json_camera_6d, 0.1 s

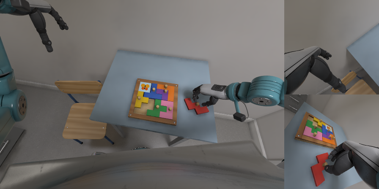R 264 31 539, 0 49 87, -71 -62 34, 24, tips 15 27 124, 21 66 126, 4 66 125. L -290 -198 404, 0 48 87, -8 87 -48, 96, tips 15 12 123, 21 -106 124, 4 -106 125. Camera 540, 0 -49 -87
{"right": {"position": [0.264, 0.031, 0.539], "rotation": [-0.705, 0.619, -0.347, -0.710, -0.615, 0.343], "gripper": 0.024, "thumb": [0.015, 0.027, 0.124], "index": [0.021, 0.066, 0.126], "middle": [0.004, 0.066, 0.125]}, "left": {"position": [-0.290, -0.198, 0.404], "rotation": [0.997, 0.067, -0.039, -0.078, 0.872, -0.483], "gripper": 0.096, "thumb": [0.015, 0.012, 0.123], "index": [0.021, -0.106, 0.124], "middle": [0.004, -0.106, 0.125]}}

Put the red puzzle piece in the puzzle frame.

{"right": {"position": [0.263, 0.039, 0.554], "rotation": [-0.704, 0.619, -0.347, -0.710, -0.615, 0.343], "gripper": 0.022, "thumb": [0.015, 0.029, 0.124], "index": [0.021, 0.063, 0.126], "middle": [0.004, 0.064, 0.125]}, "left": {"position": [-0.290, -0.198, 0.404], "rotation": [0.997, 0.067, -0.039, -0.078, 0.872, -0.483], "gripper": 0.096, "thumb": [0.015, 0.012, 0.123], "index": [0.021, -0.106, 0.124], "middle": [0.004, -0.106, 0.125]}}
